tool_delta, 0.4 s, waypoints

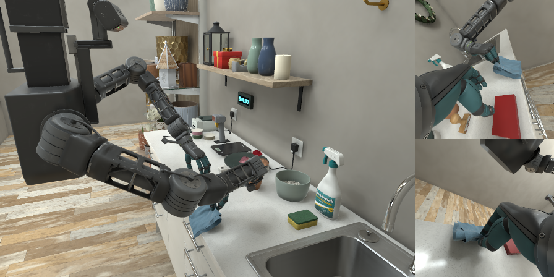R 16 596 930, -25 97 3, -96 -25 12, 1, tips 14 28 124, 18 43 123, 6 45 63, -10 43 55. L -47 548 1113, 13 98 -13, -69 18 70, 52, tips 15 -13 124, 21 -81 125, 4 -81 126, -13 -81 121. Base. Camera 1571, 0 33 94, 100 0 0

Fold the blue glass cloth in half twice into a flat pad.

R503469497488492524499t503517495i502488494m500500501r500499501 L500500500500500500499t500500500i500499500m500500500r500501500 B500500500
